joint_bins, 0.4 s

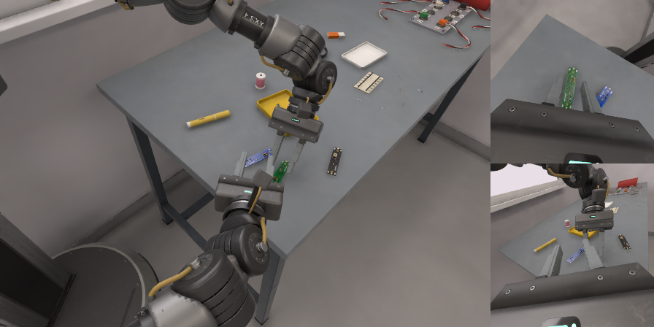R joints 54 6 -61 65 -38 19 -141, 587 156 138, 4 98 -17, 100 -4 0, 40. L joints 83 18 -134 35 -34 70 -153, 640 236 39, -22 -61 -76, -94 34 0, 34. Torso joints 789. Camera 604 -236 618, -6 62 -78, 99 13 2

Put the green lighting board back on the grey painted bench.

128 128 128 128 128 128 128 93 151 136 121 142 122 137 130 78 128
